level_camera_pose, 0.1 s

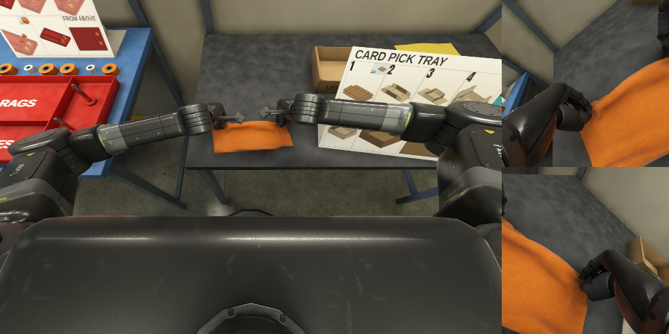R 108 554 409, -3 100 0, -9 -1 100, 0, tips 15 41 122, 21 56 125, 4 54 125, -13 57 122, -28 59 110. L -106 553 395, 6 100 6, 0 6 -100, 0, tips 17 -45 122, 23 -58 126, 5 -53 124, -13 -50 121, -27 -51 110. Base. Head 0 66. Camera 573, 0 92 39, 100 0 0
R527638352497600500491499600000t500500500i500500500m500500500r500500500l500500500 L474638349506600506500506400000t500500500i500500500m500500500r500500500l500500500 B500500500 E500500

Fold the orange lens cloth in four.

R527639352497600500491499600024t501485502i500512499m500513500r500508500l500506500 Lt504467480i497525488m500509496
